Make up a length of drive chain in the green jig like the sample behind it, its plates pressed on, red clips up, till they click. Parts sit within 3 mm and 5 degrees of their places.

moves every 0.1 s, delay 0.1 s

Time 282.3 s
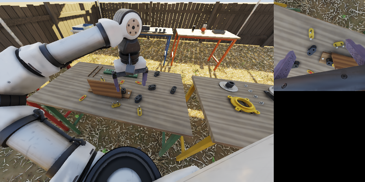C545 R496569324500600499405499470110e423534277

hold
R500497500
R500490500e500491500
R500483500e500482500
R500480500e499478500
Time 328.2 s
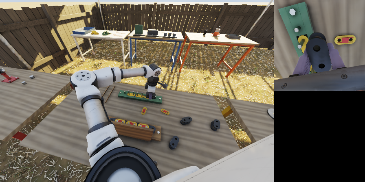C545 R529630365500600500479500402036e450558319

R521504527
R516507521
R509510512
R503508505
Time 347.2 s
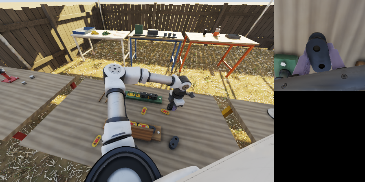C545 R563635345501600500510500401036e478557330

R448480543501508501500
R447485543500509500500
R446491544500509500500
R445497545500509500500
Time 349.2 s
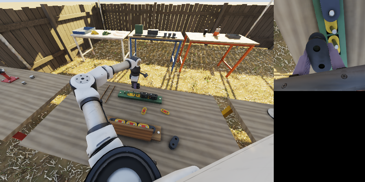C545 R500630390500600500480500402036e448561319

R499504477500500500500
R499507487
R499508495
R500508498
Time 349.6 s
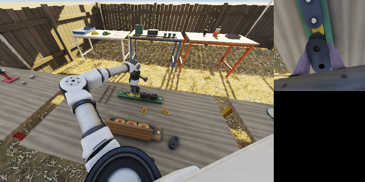C545 R499632382500600500479500402036e442560314

R500508500
R500508500
R500505500
hold
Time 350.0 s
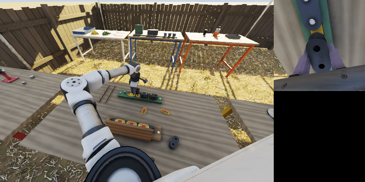C545 R499636382500600500480500402036e441562314

hold
hold
R500510500
R500521501
R500525500
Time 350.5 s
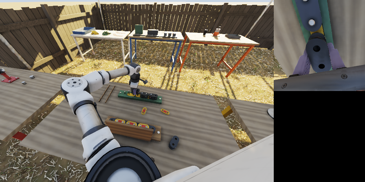C545 R499639382500600500480500402036e441563314

R500519500
R500510500
R500503500
hold
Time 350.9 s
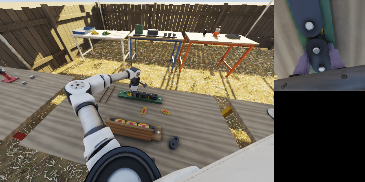C545 R499645382500600500480500402036e442567315

hold
R500501500500500500510
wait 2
R500501500
hold
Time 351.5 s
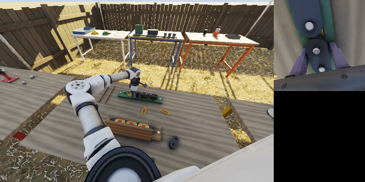C545 R499646382500600500479500402046e442567315

hold
R500488500
R500476499
R502466497
R506465491500498500510
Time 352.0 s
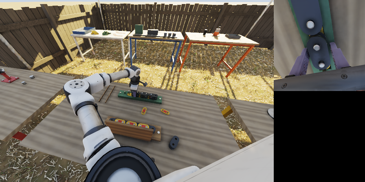C545 R499641382500600500480500402046e441565314

R515471478500494500500
R523482465500489500500
R531492453499484500500
R535497447499480500500
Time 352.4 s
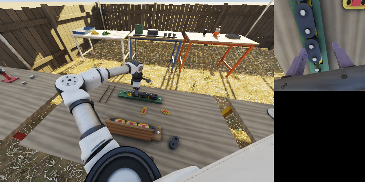C545 R505630374500600501487501401056e440557312

R537499444499479499500
R537499444500478499500
R537500444500478499500
R537501443499478500500
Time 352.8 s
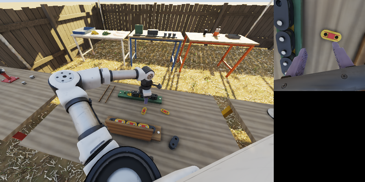C545 R519629352500600501516501401056e440551310

R538503443499479500500e519492512
R538505444499479500500e520505517
R537507445499479499500e526509520
R537508445499478499500
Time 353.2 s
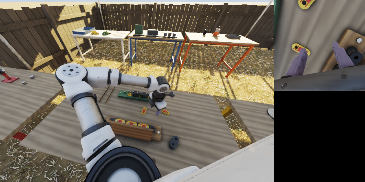C545 R534630329499600501544501410056e448548315

R537509444499478499500
R536510445499479500500
R534511448499484500500
R531510453499489500500
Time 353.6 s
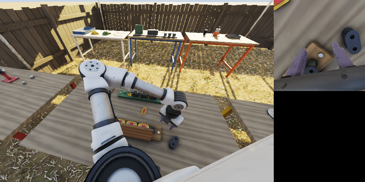C545 R548633307500600500569500427056e464548324

R524508463500494499500
R516505475
R508503488
R503501496
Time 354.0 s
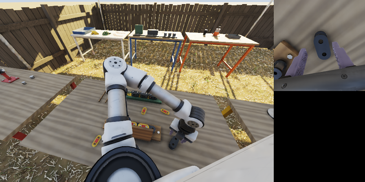C545 R558637292500600501576500435056e481549329

hold
hold
R497508498499499500500
R493517496500498500500
R493526496500498500500
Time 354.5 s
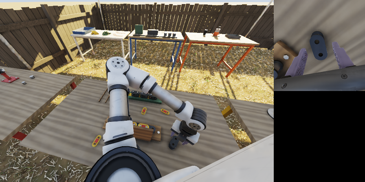C545 R559638290500600500576500435056e483549329

R495529498
R498526499
R499519500
R500510500
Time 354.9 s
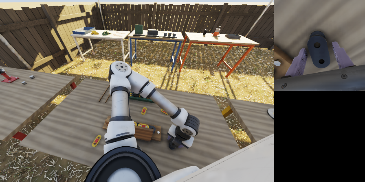C545 R557649289500600500577500436056e484555331

hold
hold
hold
R499500500500500500469
hold
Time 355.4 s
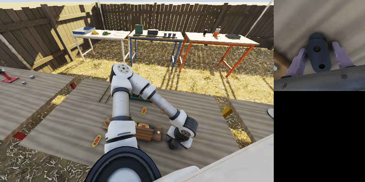C545 R557651289500600500577500436056e485557332

R500500500
hold
hold
hold
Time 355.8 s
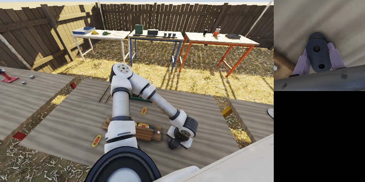C545 R557651289500600500577500436036e485557332

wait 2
R500488501
R499475503
R495464510500502500500
R489460519500505501500
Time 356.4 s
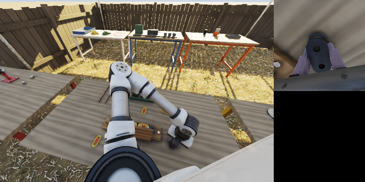C545 R556647289500600500577500436036e483554331

R479462533500510501500
R469469544500515500500
R457479546500518500500
R449487543501520500500
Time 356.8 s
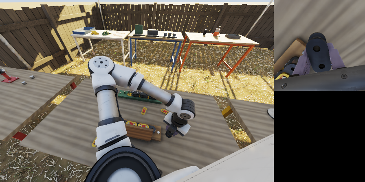C545 R549632301500600500568500427036e465546323

R446494542501521500500
R446498543501521500500
R448500546500521501500
R450500548500521501500
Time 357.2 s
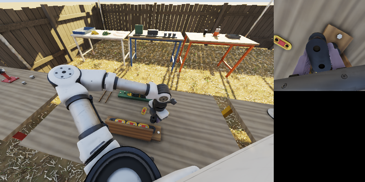C545 R528629319501600500545500411036e440548309

R452500550501521501500
R452501550501521501500
R452501550501521501500
R452501549501521500500
